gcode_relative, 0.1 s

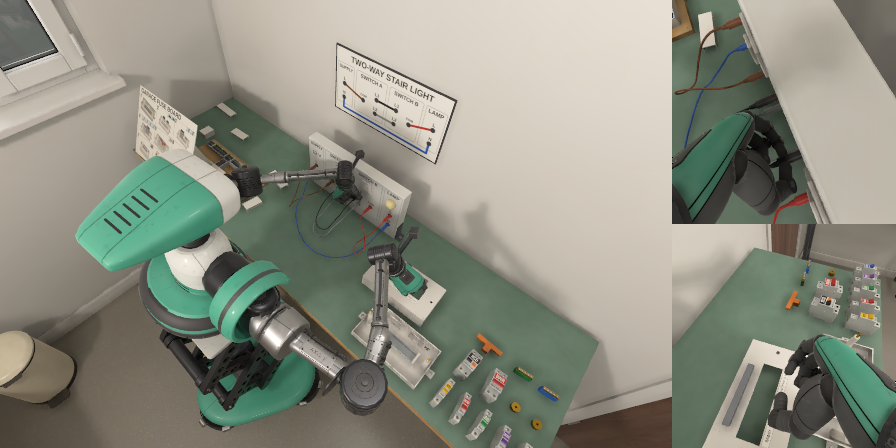R 452 -398 173, 46 23 -86, 0 -96 -26, 14, tips 17 27 106, 17 67 108, 6 44 74, -10 40 66, -22 39 60. L 614 -39 106, 35 -46 -82, 2 -87 50, 1, tips 18 -35 106, 19 -56 109, 7 -46 62, -10 -43 55, -23 -42 50. Base. Camera -100 -571 1146, 45 39 -80, 68 -73 2

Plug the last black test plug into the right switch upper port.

T1 G91 G1 X0.0 Y0.0 Z0.0 A0.0 B0.0 C0.0 S13.4
T2 G91 G1 X0.0 Y0.0 Z0.0 A0.0 B0.0 C0.0 S3.5
T2 M100 (thumb) -0.7 1.9 0.2
T2 M100 (index) -0.3 -1.2 0.0
